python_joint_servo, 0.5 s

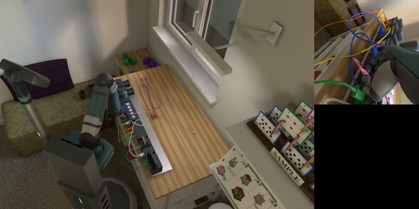R joints -6 44 129 -32 -41, 523 37 827, 18 -38 -91, 79 60 -9, 0, tips 16 36 106, 18 56 109, 6 44 66. Torso joints 679. Base. Camera -525 -606 2351, 62 23 -75, 38 -92 4
arm.servo_j([-0.102, 0.772, 2.245, -0.553, -0.710])
arm.gripper.move(0.000)
arm.move_thumb(0.016, 0.036, 0.106)
arm.move_index(0.018, 0.056, 0.109)
arm.move_middle(0.006, 0.044, 0.066)
torso.move(0.679)
base.move(0.000, 0.000, 0.000)

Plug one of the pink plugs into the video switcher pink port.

arm.servo_j([-0.126, 0.700, 2.296, -0.540, -0.718])
arm.gripper.move(0.016)
arm.move_thumb(0.018, 0.025, 0.107)
arm.move_index(0.017, 0.068, 0.108)
arm.move_middle(0.006, 0.044, 0.075)
